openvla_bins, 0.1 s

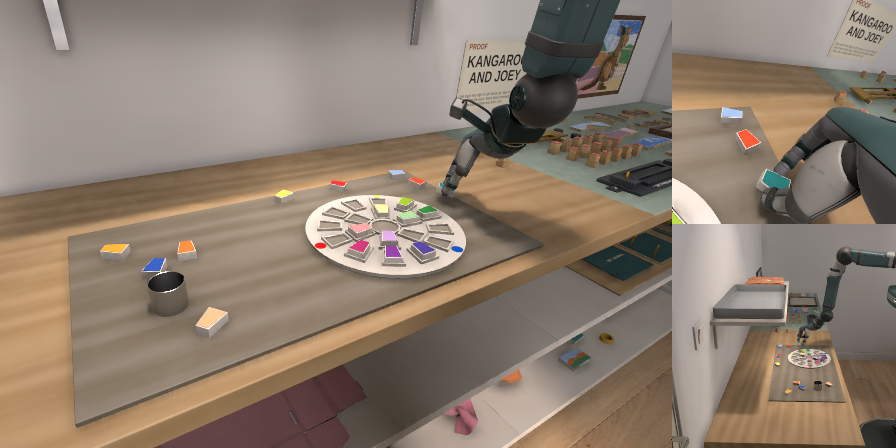R 201 -70 727, -40 73 55, 29 -47 83, 7, tips 15 32 124, 15 63 126, 7 45 66. Base. Camera 318, 4 -88 -48

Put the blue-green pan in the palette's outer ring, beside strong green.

124 130 115 127 123 121 0 128 128 128 128 128 128 128 128 128 128 128 128
